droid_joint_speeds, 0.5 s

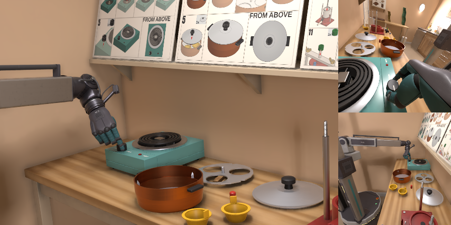R joints 52 82 279 -39 -99 148, 389 -655 81, -8 -38 -92, -98 22 -1, 7, tips 17 27 122, 16 67 123, 7 32 70, -8 29 64, -17 31 56. Torso joints 706. Base. Camera -1129 -259 520, 91 -34 -22, -36 -93 -8

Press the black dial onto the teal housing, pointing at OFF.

[0.00, 0.01, -0.001, 0.00, -0.01, -0.01, 0.90, -0.001, -0.037, 0.011, -0.003, 0.036, 0.007, 0.000, 0.000, 0.000, 0.000, -0.001, 0.002, 0.000, 0.000, 0.000, 0.000, 0.000, 0.000, 0.000]
